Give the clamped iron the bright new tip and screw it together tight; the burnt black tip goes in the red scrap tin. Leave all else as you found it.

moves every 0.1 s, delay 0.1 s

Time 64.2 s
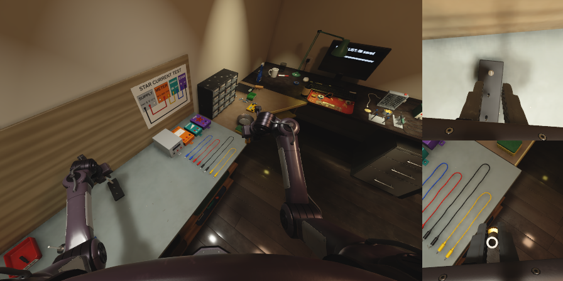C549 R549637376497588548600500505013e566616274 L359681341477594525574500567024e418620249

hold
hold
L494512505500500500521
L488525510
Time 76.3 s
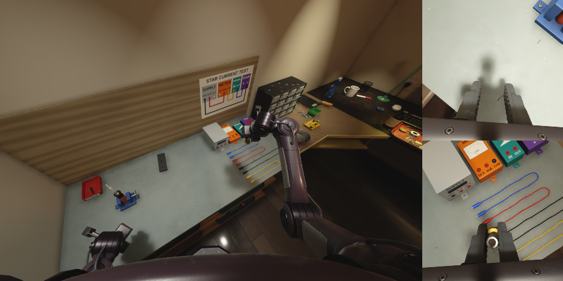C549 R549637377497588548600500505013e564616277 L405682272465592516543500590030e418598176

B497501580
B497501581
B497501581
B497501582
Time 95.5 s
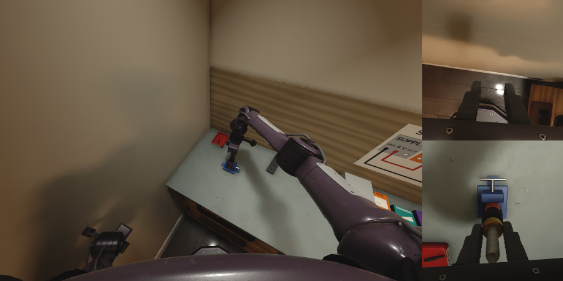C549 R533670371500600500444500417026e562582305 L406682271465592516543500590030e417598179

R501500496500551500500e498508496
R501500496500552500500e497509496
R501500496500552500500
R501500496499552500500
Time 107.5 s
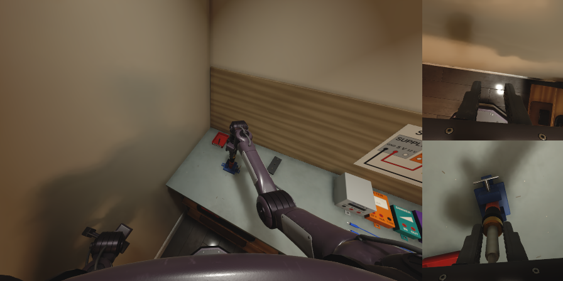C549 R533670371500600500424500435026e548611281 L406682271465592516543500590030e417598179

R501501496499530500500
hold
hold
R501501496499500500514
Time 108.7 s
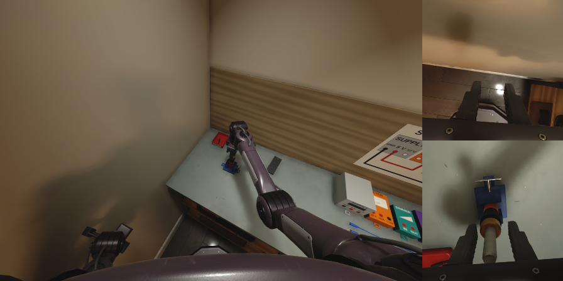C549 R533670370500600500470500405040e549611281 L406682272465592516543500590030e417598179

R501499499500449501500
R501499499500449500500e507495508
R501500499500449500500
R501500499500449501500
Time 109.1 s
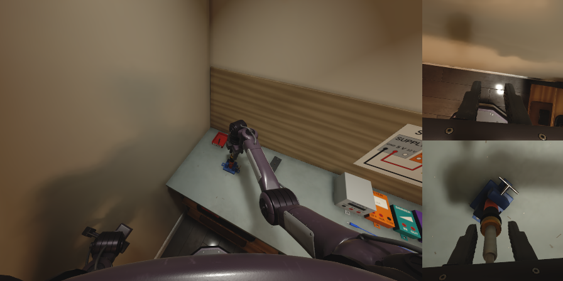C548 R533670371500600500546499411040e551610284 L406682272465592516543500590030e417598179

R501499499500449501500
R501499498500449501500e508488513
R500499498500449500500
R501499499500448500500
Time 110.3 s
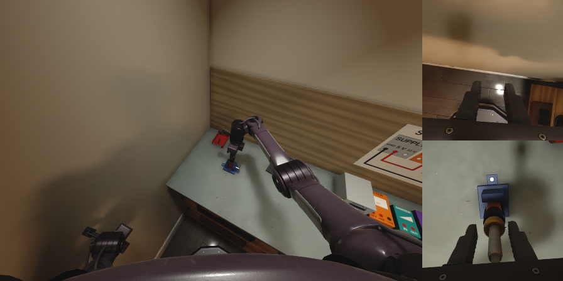C549 R533671370500600500528500596040e560594298 L406682272465592516543500590030e417598179

R500498499500449500500
R501499499500449500500
R501499498500449500500
R501499498500449501500
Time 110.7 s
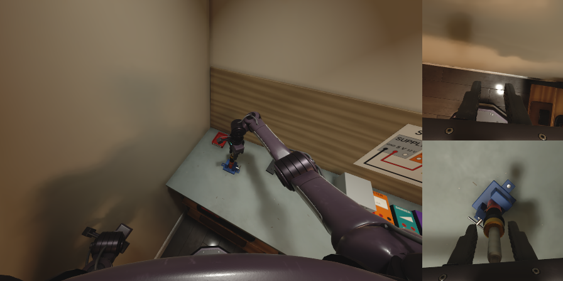C549 R533670370500600500452501588040e561590301 L406682272465592516543500590030e417598179

R500499499500448501500
R501499499501448500500
R500499498501448500500
R501499498500449500500
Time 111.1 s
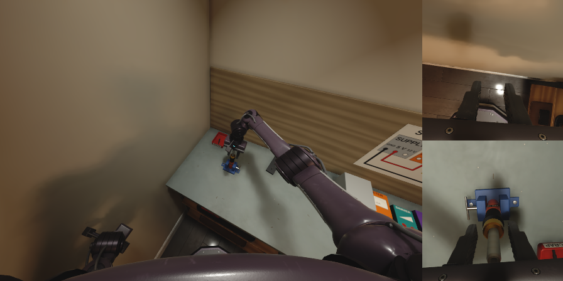C549 R533670370500600500404500526040e562587302 L406682272465592516543500590030e417598179

R501499499500449500500
R500499499500449501500
R500498499500449501500
R501499498500448500500
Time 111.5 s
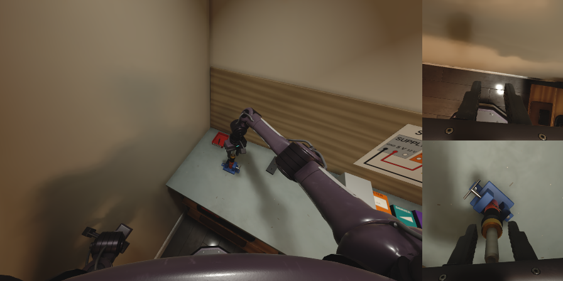C549 R533670370500600500413500451040e561584304 L406682272465592516543500590030e417598179

R501499498500448500500
R501499498500448500500
R501499498500452500500
R501499498500471501500
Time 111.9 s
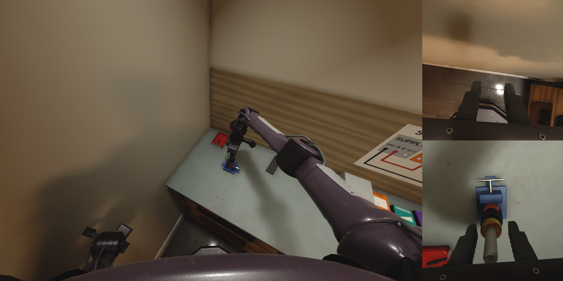C549 R533670370500600500473500404040e561581305 L406682272465592516543500590030e417598179

R500499498500490501500
hold
hold
R501498499500501500460
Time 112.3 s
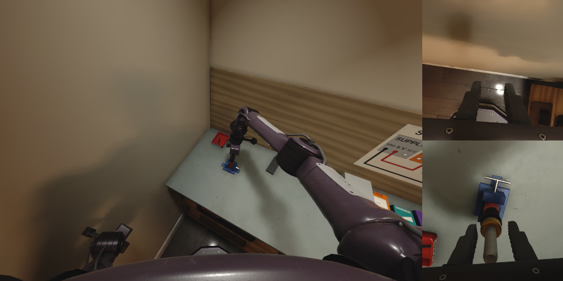C549 R533670370500600500481499402040e561581305 L406682272465592516543500590030e417598179

R501498499500502500500
R501499498500505500500
R501499498500512500500
R501499497500528500500
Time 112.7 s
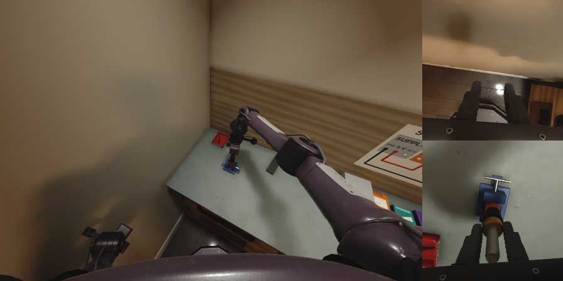C549 R533670371500600499472499404027e561581305 L406682271465592516543500590030e417598179

R501499497500544500500e500507497
R501499497500551500500
R501499497500553500500
R501499497500553500500
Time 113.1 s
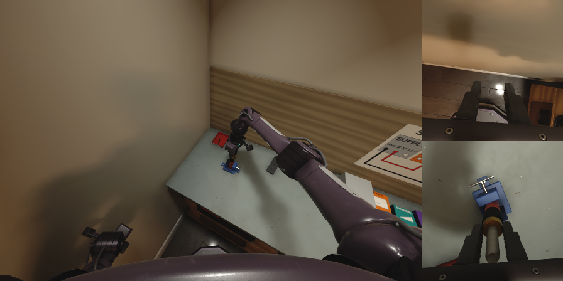C549 R533670371499600500415500447026e562584304 L406682271465592516543500590030e417598178

R501499497500552500500
R501499497499552500500
R501499497499553500500
R501499497500553500500
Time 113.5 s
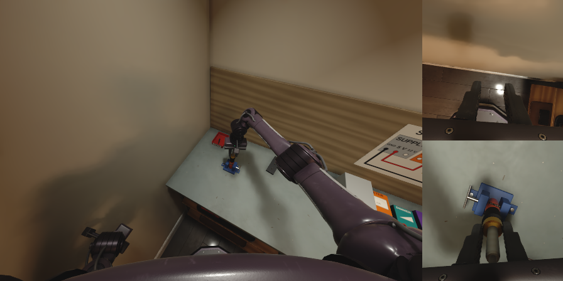C549 R533670371500600500403500525026e561586303 L406682271465592516543500590030e417598178

R501499497500552500500
R501499496499552500500
R501499496499553500500
R501499497500553500500e496509495
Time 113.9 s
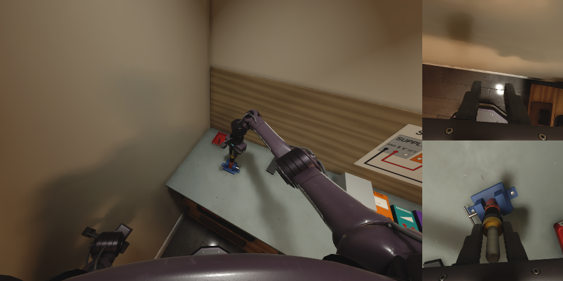C549 R533670370499600500451500587026e562589301 L406682271465592516543500590030e417598178

R501499497500552500500
R501499497499552500500
R501499497499553500500
R501500497499553500500
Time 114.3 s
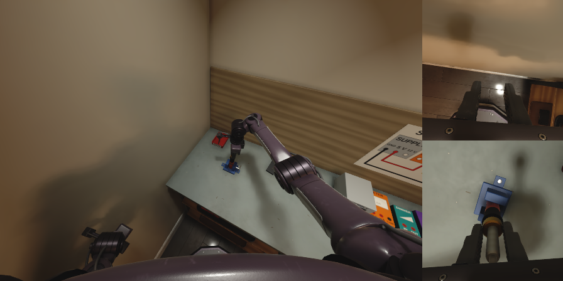C549 R533670371500600500529500596026e561594298 L406682271465592516543500590030e417598178

R501500497499552500500
R501500497499552500500
R501500497500553500500
R501500497500553500500
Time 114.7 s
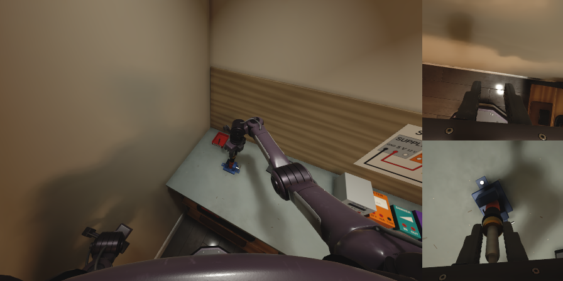C549 R533670371500600500589500547027e559599294 L406682271465592516543500590030e417598179

R500500498500554501500
R500500499500555500500
R501500500500554500500
R501500500500554500500
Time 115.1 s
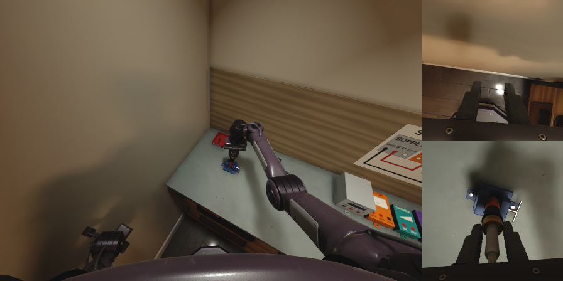C548 R533670371500600500595500468027e555605289 L406682272465592516543500590030e417598179

R502500499500553500500
R502500498500553500500
R502500498500554500500
R502500498500554499500
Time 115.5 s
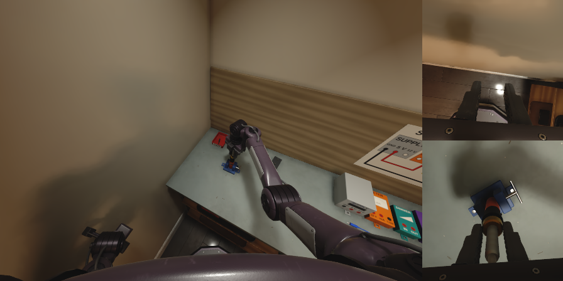C549 R533670371499600500543500410027e552610284 L406682272465592516543500590030e418598179

R502500498500554499500
R502500497500554499500
R501500497500553499500
R501500497499553500500
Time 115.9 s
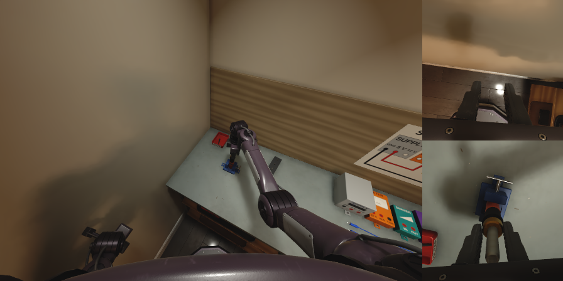C549 R533670371500600500464500407027e549612281 L406682271465592516543500590030e417598179

R500500497499549500500
R500500498500531499500
R500499498500512499500
hold
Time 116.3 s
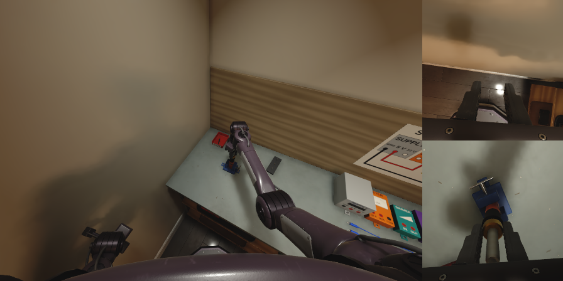C549 R533670371500600500425500434026e548612281 L406682272465592516543500590030e417598179

hold
R500499498500514500500
R500499498500526500500
R499499499500519500500
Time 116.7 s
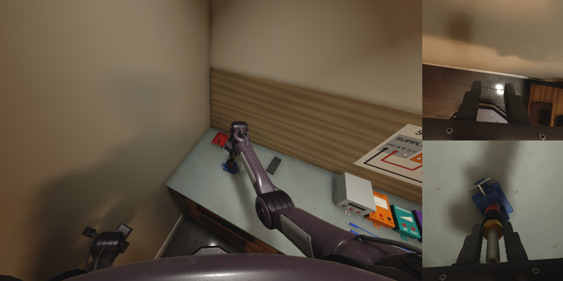C549 R533670370500600500413500450026e547611281 L406682272465592516543500590030e417598179

hold
hold
R499499500500501500524
hold
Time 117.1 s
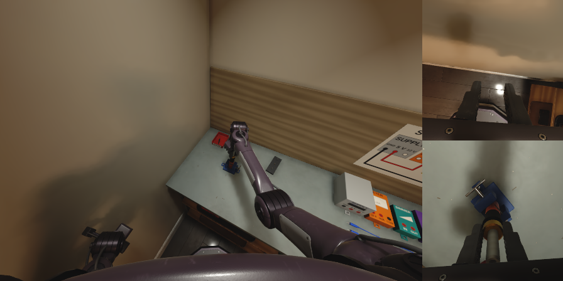C548 R533670370500600500411500455026e547611282 L405682272465592516543500590030e417598179

hold
hold
R500499500
hold
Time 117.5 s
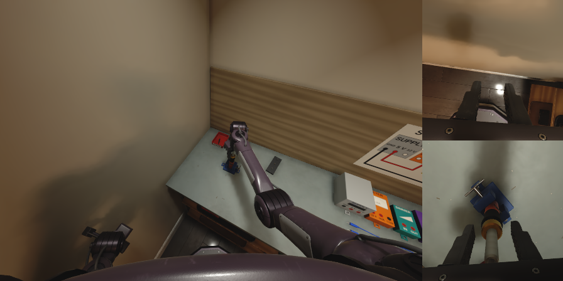C549 R533671370500600500410500456050e547611282 L406682272465592516543500590030e417598179

R501497499
R501486499501499501500
R501474499503499501500
R502462498508500502500
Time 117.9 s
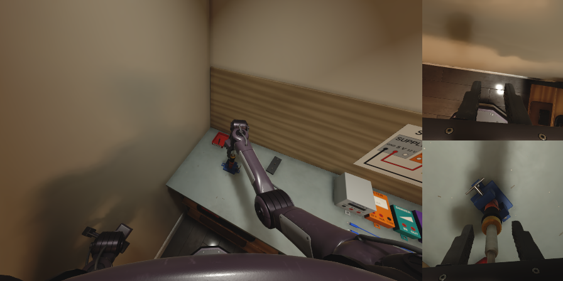C549 R533665371499600502411500455050e548612281 L406682272465592516543500590030e417598179

R502454494513500502500
R505455483516500503500
R506462471516500503500e513524457
R508476464513500502500
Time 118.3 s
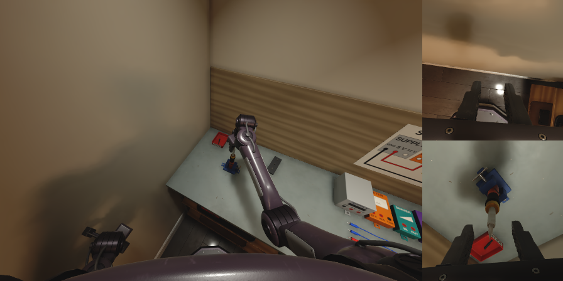C549 R534646364495597524410507456050e553621266 L406682272465592516543500590030e417598179

R509488462510500502500
R507495467508500502500
R505498475505500501500
R503499486
